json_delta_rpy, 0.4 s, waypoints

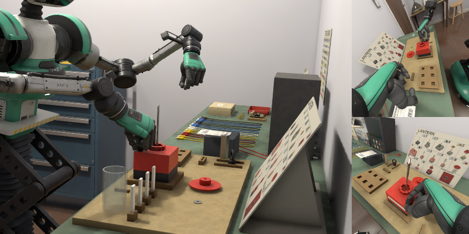R 436 -85 124, -11 45 -89, 97 25 0, 4, tips 15 32 124, 16 59 126, 6 43 74, -10 40 66, -21 39 59. L 466 283 236, -15 -8 -99, -46 89 0, 16, tips 17 -25 107, 17 -69 108, 6 -44 74, -10 -40 66, -21 -39 60. Base. Camera 800 -1215 438, -23 95 -19, 97 24 4

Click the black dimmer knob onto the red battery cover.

{"right": {"position": {"x": 0.0, "y": -0.2, "z": 1.8}, "grip": 0.00, "thumb": {"thumb_x": 0.2, "thumb_y": 6.4, "thumb_z": -1.4}, "index": {"index_x": 0.2, "index_y": -5.0, "index_z": -1.9}, "middle": {"middle_x": 0.0, "middle_y": 0.2, "middle_z": -5.4}, "ring": {"ring_x": 0.1, "ring_y": -0.1, "ring_z": -5.1}, "little": {"little_x": 0.9, "little_y": 0.0, "little_z": -3.4}}, "left": {"position": {"x": -0.1, "y": 0.1, "z": 0.2}, "thumb": {"thumb_x": 0.1, "thumb_y": 0.3, "thumb_z": 0.7}, "index": {"index_x": -0.2, "index_y": 0.8, "index_z": -0.1}, "middle": {"middle_x": 0.0, "middle_y": 0.0, "middle_z": 0.1}, "ring": {"ring_x": 0.0, "ring_y": 0.0, "ring_z": 0.2}, "little": {"little_x": 0.5, "little_y": -0.1, "little_z": -0.4}}, "base": {"forward": -0.1, "left": 0.0, "turn_left": 0.0}}
